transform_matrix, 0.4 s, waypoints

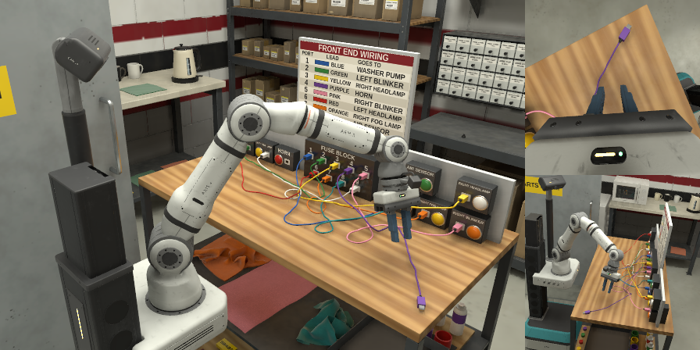R 473 -430 102, -14 -34 -93, -93 36 1, 29. Base. Camera -522 -926 748, 64 65 -41, 71 -70 0
matrix: -0.334 -0.933 -0.136 0.473 -0.869 0.360 -0.339 -0.430 0.366 0.005 -0.931 0.102; gripper: 0.029
base: 0.000 0.000 0.000

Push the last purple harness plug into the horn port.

matrix: -0.725 -0.646 -0.240 0.416 -0.612 0.764 -0.205 -0.518 0.316 -0.002 -0.949 0.088; gripper: 0.048
